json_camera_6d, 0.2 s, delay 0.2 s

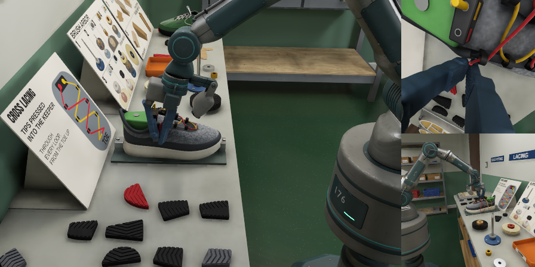R -106 10 1019, -29 86 41, 95 22 20, 2. Base. Camera 1502, 2 -84 -54
{"arm": {"position": [-0.106, 0.010, 1.019], "rotation": [-0.079, -0.450, 0.890, 0.954, 0.224, 0.198], "gripper": 0.002}, "base": [0.000, 0.000, 0.000]}

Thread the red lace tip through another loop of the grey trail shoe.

{"arm": {"position": [-0.112, 0.021, 1.002], "rotation": [-0.008, -0.375, 0.927, 0.979, 0.186, 0.084], "gripper": 0.000}, "base": [0.000, 0.000, 0.000]}
